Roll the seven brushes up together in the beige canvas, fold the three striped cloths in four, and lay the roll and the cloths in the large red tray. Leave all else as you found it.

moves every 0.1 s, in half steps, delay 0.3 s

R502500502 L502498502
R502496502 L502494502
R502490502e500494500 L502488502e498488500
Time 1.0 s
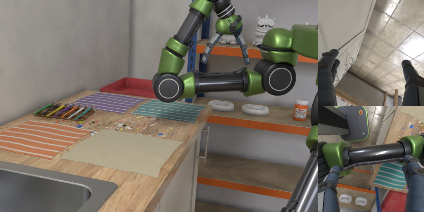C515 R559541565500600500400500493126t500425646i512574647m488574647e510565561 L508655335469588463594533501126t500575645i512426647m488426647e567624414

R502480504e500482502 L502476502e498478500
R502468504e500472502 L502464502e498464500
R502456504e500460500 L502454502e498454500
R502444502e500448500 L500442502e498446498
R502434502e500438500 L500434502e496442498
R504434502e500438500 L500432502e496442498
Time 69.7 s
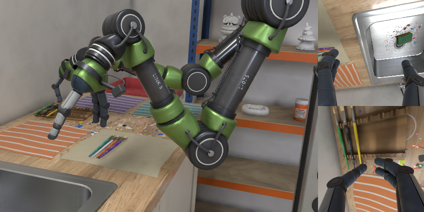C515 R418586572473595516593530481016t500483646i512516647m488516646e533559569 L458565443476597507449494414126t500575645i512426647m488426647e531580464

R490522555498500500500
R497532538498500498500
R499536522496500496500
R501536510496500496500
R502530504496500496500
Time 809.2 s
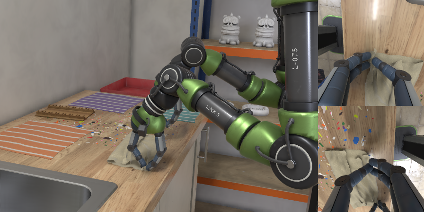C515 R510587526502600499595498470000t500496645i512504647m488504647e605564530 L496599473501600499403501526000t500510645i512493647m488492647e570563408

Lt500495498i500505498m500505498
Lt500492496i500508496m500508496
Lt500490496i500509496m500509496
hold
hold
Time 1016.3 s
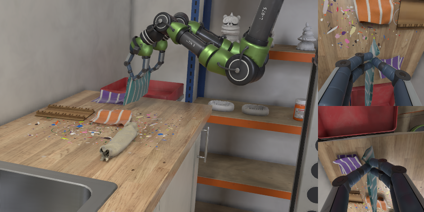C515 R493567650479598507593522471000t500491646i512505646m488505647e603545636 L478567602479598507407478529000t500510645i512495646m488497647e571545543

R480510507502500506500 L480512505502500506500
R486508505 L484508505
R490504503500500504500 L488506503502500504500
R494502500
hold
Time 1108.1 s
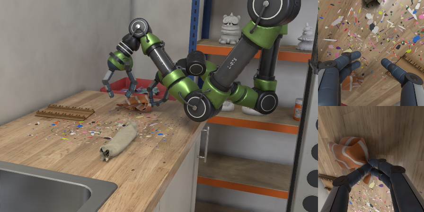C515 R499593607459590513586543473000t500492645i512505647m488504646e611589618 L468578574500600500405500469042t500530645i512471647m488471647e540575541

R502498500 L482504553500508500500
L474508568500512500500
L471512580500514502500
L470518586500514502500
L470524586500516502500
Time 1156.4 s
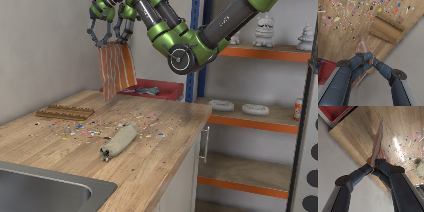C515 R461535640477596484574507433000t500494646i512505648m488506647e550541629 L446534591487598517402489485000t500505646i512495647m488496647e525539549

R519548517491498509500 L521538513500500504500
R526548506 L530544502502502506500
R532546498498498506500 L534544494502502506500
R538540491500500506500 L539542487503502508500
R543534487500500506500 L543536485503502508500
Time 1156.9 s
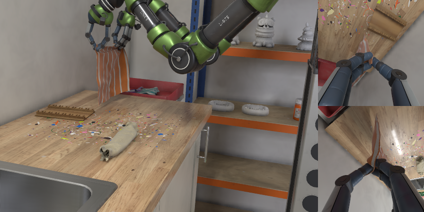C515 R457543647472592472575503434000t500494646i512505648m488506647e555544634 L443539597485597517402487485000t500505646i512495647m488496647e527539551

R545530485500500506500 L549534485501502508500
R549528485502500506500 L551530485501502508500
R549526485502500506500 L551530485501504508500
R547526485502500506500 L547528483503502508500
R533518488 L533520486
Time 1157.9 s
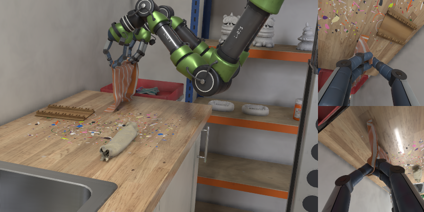C515 R473557644464589472575509434000t500494646i512505648m488506647e575557629 L459553593475595521403478487000t500505646i512495647m488496647e545554541

hold
R518510495500500502500 L518510493500502502500
R529520490502502502500 L531522490500504504500
R539530487502502504500 L541534487500504506500
R543532485502504504500 L545536485501502508500
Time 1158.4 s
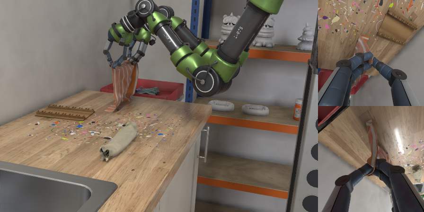C515 R473557644465589472575509434000t500494646i512505648m488506647e575557629 L459553594476595521403478487000t500505646i512495647m488496647e545554540

R543536487502504504500 L545538485501502508500
R543536487502504504500 L543538485501502508500
R541538487502502504500 L543540485500504506500
R543538485502502504500 L543540485500504506500
R543538485504502504500 L543538485500504506500
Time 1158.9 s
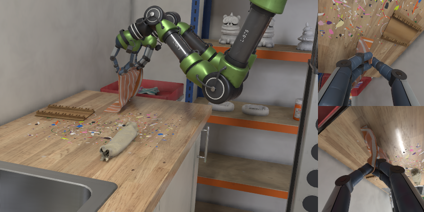C515 R480563642462589474573512433000t500494646i512505648m488506647e585561626 L466560591472594521404474489000t500505646i512495648m488496647e554559535

R545536485504504504500 L543538485501502508500
R545534485502504504500 L545538485501502508500
R545532485502504504500 L545536483501502508500
R545532487502504504500 L547534483503504508500
R547530485502504504500 L549532485503504508500
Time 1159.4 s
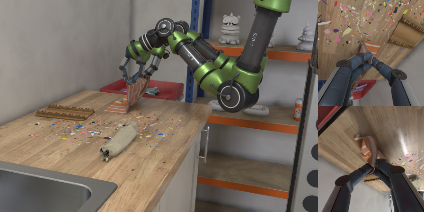C515 R488571639459588477572515432000t500494646i512505648m488506647e598564622 L475568589468592522405470491000t500505646i512495648m488496647e565563526

R549528485502504506500 L549532485503502508500
R549528485504504506500 L549530485501502508500
R549526485504504506500 L551530483501502510500
R549526485504504506500 L551528483501502510500
R549524485 L551528483503502510500
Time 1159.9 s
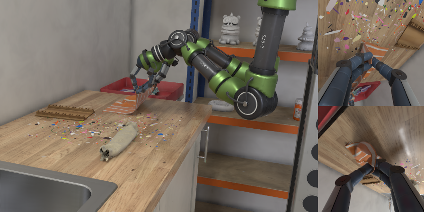C515 R497577636456587479569518430000t500494646i512505648m488506647e612565619 L484575586464590524407464493000t500505646i512495648m488496647e577565516

R549522485502504504500 L549524483503502508500
R545520485502504504500 L545522485503502508500
R541516487 L541518487
R535514490502502504500 L535516488500502506500
R530512492502502504500 L529512490
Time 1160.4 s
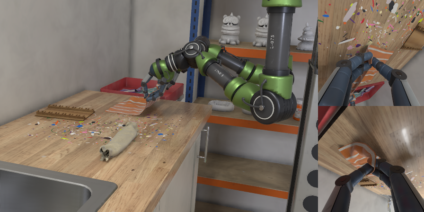C515 R507583633452586483567522429000t500494646i512505648m488506647e626564616 L494581583458587526409458493000t500505646i512495648m488496647e586564505

R524508492 L523510490500500504500
R518506495 L518508493500500504500
R512502497 L512504495
hold
hold
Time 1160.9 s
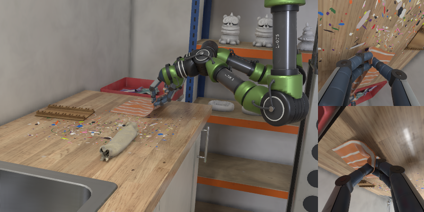C515 R514586631450585485565525428000t500494646i512505648m488506647e636562615 L501584581455585527411455494000t500505646i512495648m488496647e590563498

R502500500
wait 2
R500496500500502500500 L498496500500500498500
R498494502498502498500 L494492504500500496500
R496492504498504496500 L490488507500500494500
R495490508498504494500 L487486509498498494500
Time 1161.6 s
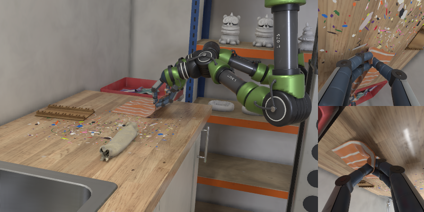C515 R515586631450585485565525428000t500494646i512505648m488506647e638561615 L502585580454585527412454494000t500505646i512495648m488496647e591563496

R493486509495504492500 L483484511497498492500
R491484511495504490500 L477482514497498490500
R489484513493506488500 L471480516497498486500
R485486515493508486500 L467480518495498484500
R483490515491508485500 L463484520495498480500
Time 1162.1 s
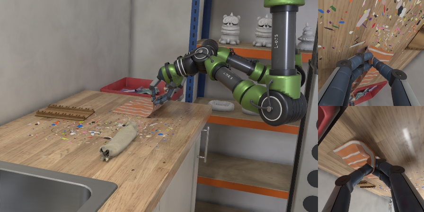C515 R514585632451586485564523426000t500494646i512505648m488506647e635562616 L501583581457586526410457494000t500505646i512495647m488496647e589564500

R481492517491510483500 L461488521495496480500
R479494517491510483500 L459490523495496478500
R477494516491510481500 L459492521495494478500
R477496516491510481500 L459494521495494478500
R475494516493510480500 L461496519495494478500
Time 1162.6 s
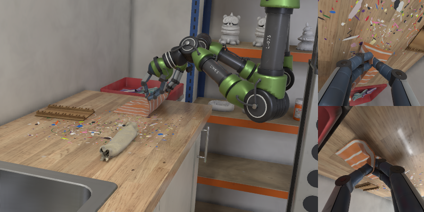C515 R511583634458589482562513422000t500494646i512505648m488506647e624564617 L494580585466591523406467493000t500505646i512495647m488496647e580565512

R475498516493510480500 L461498519495494478500
R473500516493510480500 L461500519495496478500
R471506516493512478500 L461506519495496478500
R471510516493512478500 L461512519495496478500
R471512516493512480500 L463518519495494480500
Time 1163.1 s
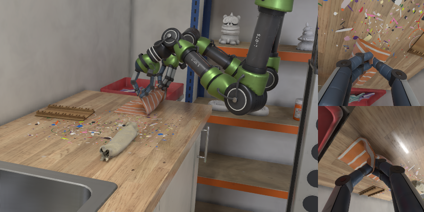C515 R506582638470593478556499417000t500494646i512505648m488506647e609565619 L485580590481597518402483490000t500505646i512495647m488496647e568563525

R471514516493510480500 L463520519495494480500
R471516516493510480500 L465522516495494480500
R471518514495510480500 L465524516495496480500
R473520514495512482500 L467526516495496482500
R473520514495512482500 L467528516493494484500
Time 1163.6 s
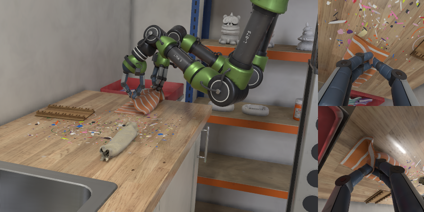C515 R499585642482595475548486413000t500494646i512505648m488506647e595563623 L477583594496599514401498487000t500505646i512495647m488496647e556560535

R477522514495512484500 L471528516495494484500
R479520513497510486500 L473528514495494486500
R481520511497508486500 L477526512495494488500
R485520509497508488500 L481524509497496490500
R486518507497506490500 L486520505497498492500
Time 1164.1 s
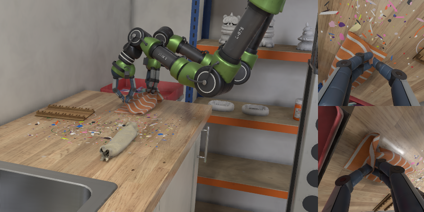C515 R494589644492596472540477411000t500494646i512505648m488506647e584560626 L471588598508599510402509484000t500505646i512495647m488496647e546554542

R490516505497506492500 L490518503498498494500
R494512502 L494514502
R496508502500502496500 L494510502500500496500
R498504500 L498506500500500498500
hold
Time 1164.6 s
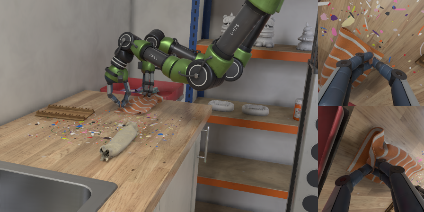C515 R490594647499595469531471410000t500494646i512505648m488506647e577558628 L466594600516598508403517480000t500505646i512495647m488496647e541550545

hold
hold
hold
hold
hold
hold
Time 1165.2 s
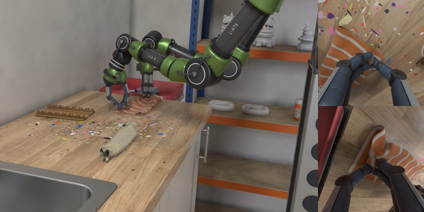C515 R489595647501595469530470409000t500494646i512505648m488506647e576557628 L466595601518598507404519480000t500505646i512495647m488496647e539550546

hold
hold
hold
hold
hold
hold
hold
hold
R502498500
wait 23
R500500500498504500500
R496500502496506500500 L502500498
R494500506494508502500 L502502500
R493500509494510502500
R491500509492512503500 L502502500
R489500509492514503500 L502502500
R491500509492512503500 L502504500
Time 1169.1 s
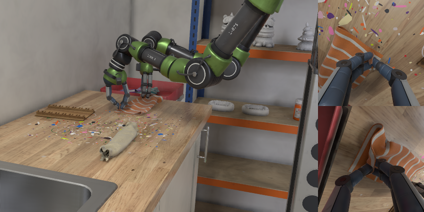C515 R488595648499594467527468409000t500494646i512505648m488506647e575557628 L466596601518598507404519480000t500505646i512495647m488496647e539550546

R490500507492512503500
R492500507492510503500 L504502498
R494500506494508502500
L504500498
L502500498
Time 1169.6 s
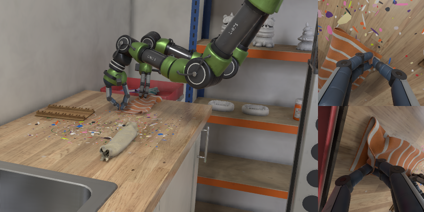C515 R486596649495592462521464409000t500494646i512505648m488506647e574556630 L466596601518598507404519480000t500505646i512495647m488496647e539550546

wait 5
R502498498
hold
hold
hold
Ri500490495
Rt500502498i500499498m500501499 Lt500500498i500499498m500499499
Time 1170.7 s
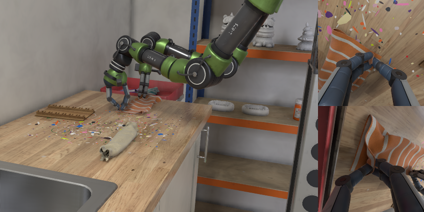C515 R485596650493591460518462409000t500494646i512505648m488506647e573556631 L466597601518598507404519480000t500505646i512495647m488496647e540550546

Rt500485500i500513499m500515500 Lt500516500i500486499m500485500
Rt500479499i500525498m500520499 Lt500525500i500480500m500480500
Rt500474500m500522500 Lt500525500i500475500m500474500
Ri500518499m500516500 Lt500517499m500482500
Ri500508500
Lt500503500i500496500
hold
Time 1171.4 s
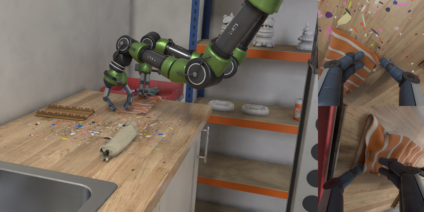C515 R485596650493591460518462409036t500473646i512526647m488526646e573556631 L466597601518598507404519480037t500528646i512475647m488475647e540550546

hold
hold
Rt500498500
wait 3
R500498504 L498498498
R499498508 L496496498
R497494516 L492492497
R497490518 L490488497
R499482518 L490482497
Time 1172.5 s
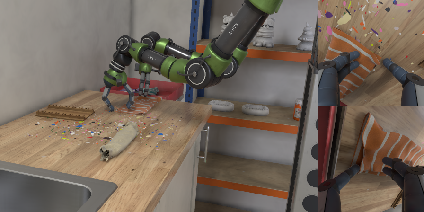C515 R485596650493591460518462409047t500467646i512532647m488532647e573556631 L466597601518598507404519480048t500534645i512468647m488468646e540550546

R499478514t500501500 L494478496
R501474510 L498476498
R500476504 L500478498
hold
L502492498
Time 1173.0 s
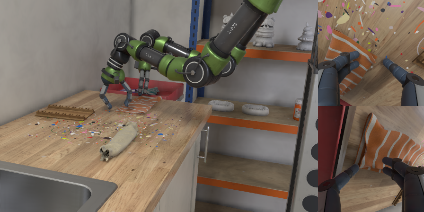C515 R484593654493591460518462409048t500466646i512532647m488532647e572555633 L464594601518598507404519480048t500534645i512468647m488468646e538549547

L502496498
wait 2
R502492498 L502494498
R502480498e496482502 L502480498e496480502
R502462500e496464502 L502462498e496462502
R502444500e496448502 L502444498e496448502
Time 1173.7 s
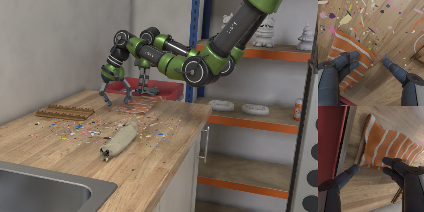C515 R484591654493591460518462409048t500467646i512532647m488532647e571554633 L463592601518598507404519480048t500534645i512468647m488468646e538548547

R502436498e494444502 L502436498e496442502
R502436498e496444502 L502438498e496442502
R502446498e496444500 L502446498e496444502
R502460498e500450500 L502462498e498448500
hold
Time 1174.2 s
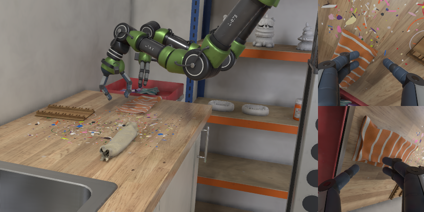C515 R484583655493591460518462409048t500467646i512532647m488532647e571548633 L463584600518598507404519480048t500534645i512468647m488468646e537542547

hold
hold
hold
R502498494502504500500 L501494488500500502500
R501498488506506500500 L502490474500498504500
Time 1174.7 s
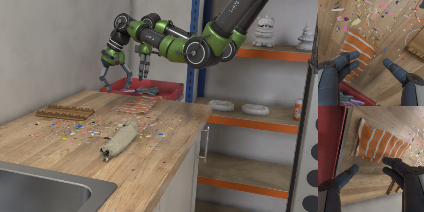C515 R484576654493591460518462409048t500467646i512532647m488532647e571539633 L463577600518598507404519480048t500534645i512468647m488468646e538533547

R501498480510508499500 L503484456500498506500
R500498472514512499500 L502480438501496510500
R502498464518516499500 L503478418501496512500
R501498458522518497500 L506474403501496514500
R501498452524520496500 L509474391499496516500
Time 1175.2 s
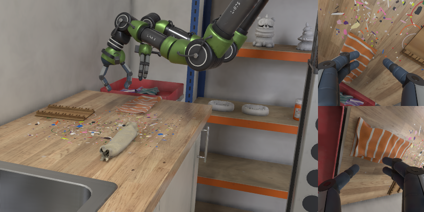C515 R484576653492592462515464408048t500467646i512532647m488532647e571540632 L463576597516598507404517480048t500534645i512468647m488468646e539535545

R499500448526522496500 L512474385499494518500
R500502446522522497500 L514478383497494516500
R500504446520522495500 L518480383497494512500
R501506448516522495500 L520480384497494510500
R500508446514522495500 L524482384497494508500
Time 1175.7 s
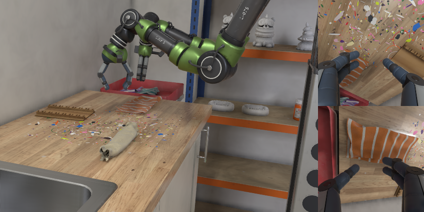C515 R484576644490597480501480402048t500467646i512532647m488532647e572541626 L464571576504600508403506476048t500534645i512468647m488468646e547542534

R502510446514522495500 L528484386497494508500
R502512446512522493500 L530486386495494508500
R503512448512520493500 L533486392495494508500
R503512452512518495500 L531488400495496508500
R503512460510516495500 L528492416496496506500
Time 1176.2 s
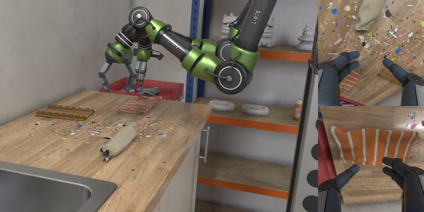C515 R484578633491599493484491402048t500467646i512532647m488532647e571540620 L468567552496600506404498472048t500534645i512468647m488468646e558547523

R504510468508514497500 L526494432
R503506478506510498500 L521496452498498504500
R501504484 L514496469498498502500
R501502492 L509498483
R502502496500502500500
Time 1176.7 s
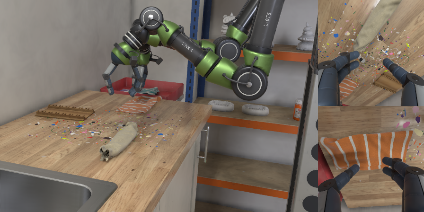C515 R484580625494600500473499404048t500467646i512532647m488532647e568539615 L473565534492600504405493469048t500534645i512468647m488468646e569549516

L504498498
hold
hold
hold
hold
R504498502 L502498502
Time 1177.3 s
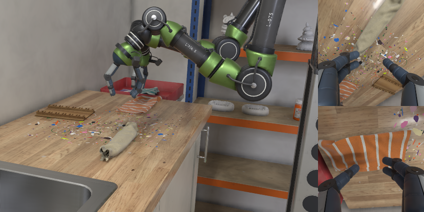C515 R484581623494600502470500405048t500467646i512532647m488532647e567538614 L475565530491600503405492469048t500534645i512468647m488468646e572550515

hold
hold
L502500502
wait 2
R502506504 L504498502
R503514508498500498500
R505524512498500496500
R505530512496500496500 L502498500
R505536512496500496500
R503540512496500496500
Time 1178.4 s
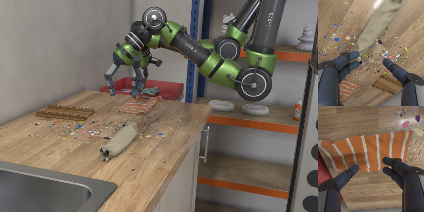C515 R484583624495600502470500405048t500467646i512532647m488532647e567538614 L475565530491600503405492469048t500534645i512468647m488468646e572550515

R503542508498500496500
R502544504498500496500
R502542502
R502536502
R502530500
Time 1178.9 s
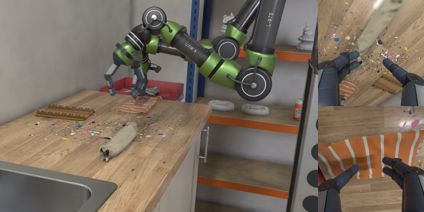C515 R484591626498600499470499405048t500467646i512532647m488532647e567538616 L475565530491600503405492469048t500534645i512468647m488468646e572550515

R502522500
R502516500
R502510500
R504506500500500498500
hold
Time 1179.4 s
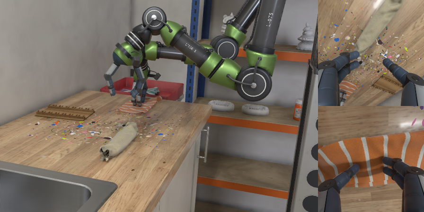C515 R484598626499600499470498405048t500467646i512532647m488532647e566538616 L475565530491600503405492469048t500534645i512468647m488468646e572550515

hold
R502504500498500500500
Rt500499500
hold
Rt500505500i500495500m500495500
hold
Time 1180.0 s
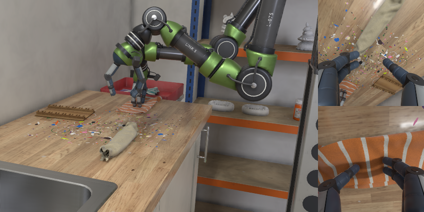C515 R484599626500600499470499405047t500467645i512532647m488532647e565537616 L475565530491600503405492469048t500534645i512468647m488468646e572550515

Ri500495500m500495500
Rt500505500i500495500m500495500
R504502500i500495500m500495500
Rt500504500i500495500m500495500
Rt500504500i500495500m500495500
Rt500504500i500495500m500495500
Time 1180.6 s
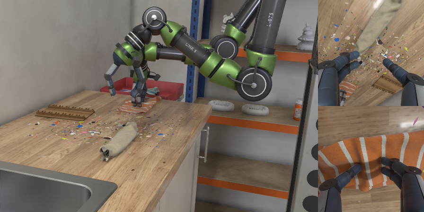C515 R484599626499600499470499405039t500471645i512527647m488527647e565537616 L475565530491600503405492469048t500534645i512468647m488468646e572550515

Rt500504500i500495500m500495500
Rt500504500i500495500m500495500
Rt500504500i500495500m500495500
Rt500504501i500495500m500495500
Rt500504501i500495500m500495500
